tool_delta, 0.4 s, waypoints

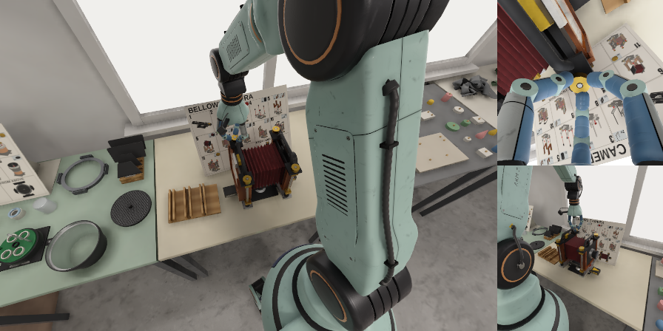R -46 512 469, -1 100 0, -69 -1 72, 20, tips 0 -18 147, 15 9 146, -14 12 147. Base. Camera 771, 0 83 56, 100 0 0

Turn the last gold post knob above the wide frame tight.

R500500500501499491511t500494500i506500500m495503500 B500500500
